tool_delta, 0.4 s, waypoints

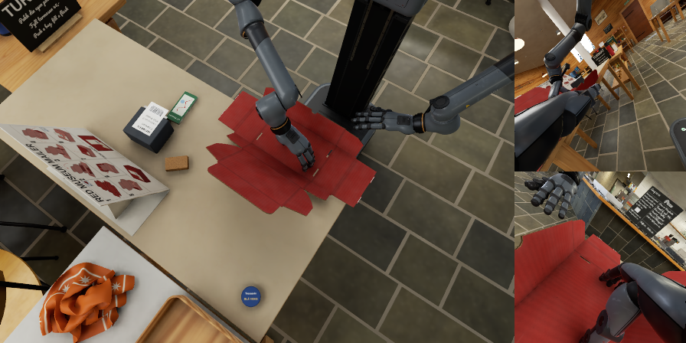R 97 1004 448, 1 100 -2, 75 -3 -66, 96, tips 17 -10 122, 29 106 123, 6 108 124, -18 107 121. L 388 1022 541, -32 94 8, 92 33 -20, 27, tips 58 -103 74, 33 -141 99, 6 -153 102, -22 -144 97. Base. Camera 1821, -4 93 35, 100 4 0

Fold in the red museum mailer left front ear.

R503497511504502500490t501503500i500500500m500495502r500500500 L478548465492495488501t500500500i500497496m500500500r500501500 B500500500
